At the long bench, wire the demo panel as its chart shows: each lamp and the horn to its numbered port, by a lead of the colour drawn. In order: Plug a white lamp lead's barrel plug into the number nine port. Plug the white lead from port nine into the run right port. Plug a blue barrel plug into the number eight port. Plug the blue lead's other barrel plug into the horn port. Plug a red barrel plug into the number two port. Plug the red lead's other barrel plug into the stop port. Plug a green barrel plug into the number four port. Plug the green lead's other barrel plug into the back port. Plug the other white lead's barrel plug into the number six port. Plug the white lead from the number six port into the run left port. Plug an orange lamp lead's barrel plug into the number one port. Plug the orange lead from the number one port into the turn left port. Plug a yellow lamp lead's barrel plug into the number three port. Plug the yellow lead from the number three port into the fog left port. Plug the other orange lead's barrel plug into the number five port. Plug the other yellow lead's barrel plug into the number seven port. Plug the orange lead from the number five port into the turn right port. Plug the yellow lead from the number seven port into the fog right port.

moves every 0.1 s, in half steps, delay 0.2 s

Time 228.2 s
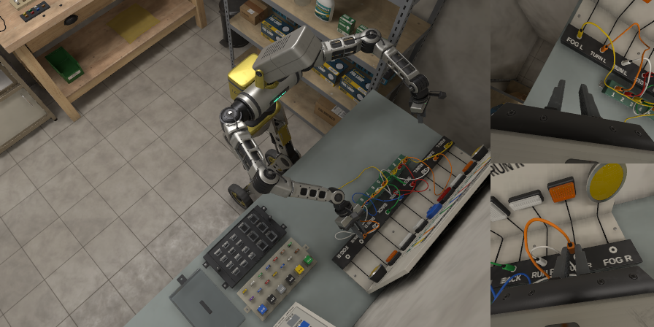C563 R600884355557559443429500430012e502827395 L679867484535591480451500413028e619817555

R500526500
R501520502
R500526500
R500540500
R500550500502500503500
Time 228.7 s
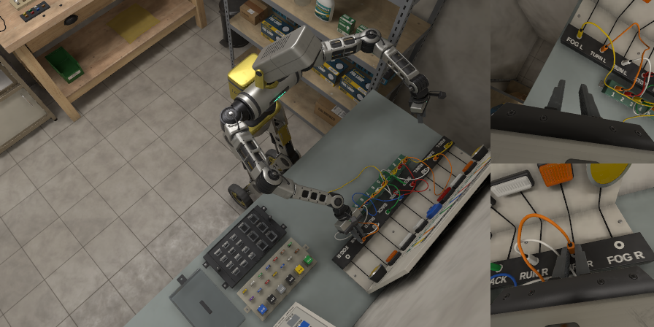C563 R601893355558558442429500430012e504832397 L679867485536591480451500413028e619816555

R500560500
hold
hold
R498560501
hold
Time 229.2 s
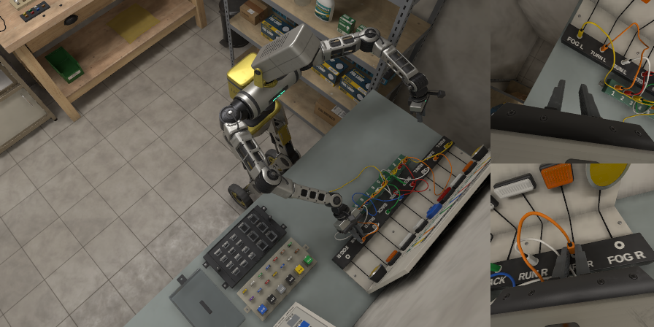C563 R601893355559554440429500430012e504834397 L679867485536591480451500413028e619816555

R498558501
R498550501
R498536501
R498512501
R498484501e500468497
R495456506
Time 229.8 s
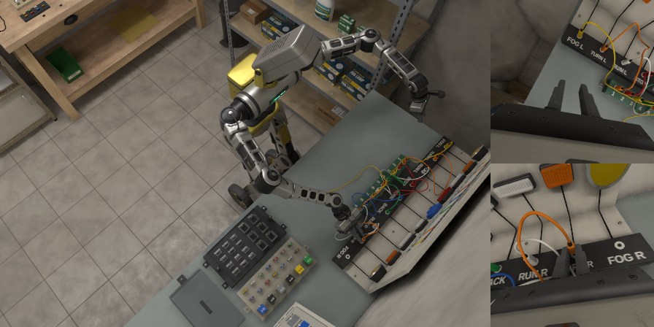C563 R601893355558556441429500430012e504833396 L679867485536591480451500413028e619817555

R493432513
R472438526
R459448539
R458464540
R467478533
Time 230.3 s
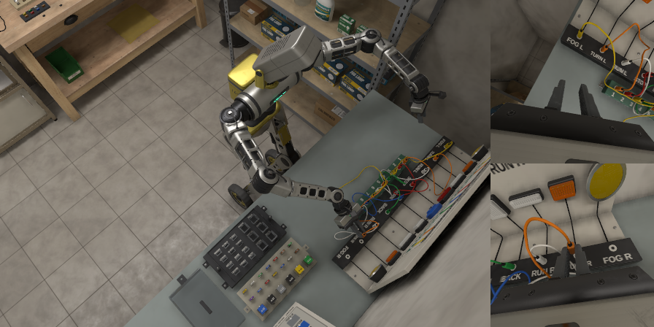C563 R597880359557559442429500430012e497822393 L679867484535591480451500413028e619817555

R483490518
R495498506
hold
R499502498
hold
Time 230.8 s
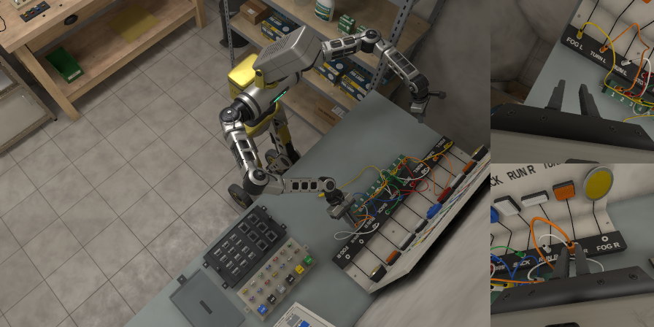C563 R591876365557559442429500430012e492820391 L679867484535591480451500413028e619817555

hold
hold
R516508485e518500507
R531518469
R542528460
R543538457499500498500
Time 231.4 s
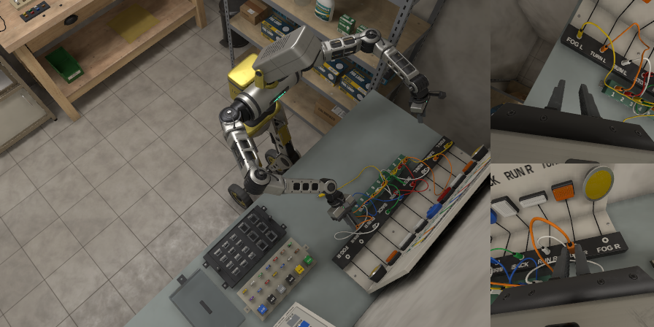C563 R593877362557559442429500430012e493820391 L679867484536591480451500413028e619817555

R531546471
R515552486
R505546496
R500534500
R501524502
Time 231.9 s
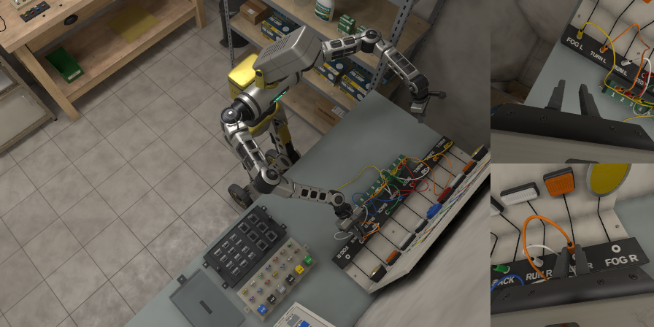C563 R601889355557558442429500430012e503829396 L679867484536591480451500413028e619817555

R500522500
R500526500e509512506
R500536500e509512508
R500548500
R501548502
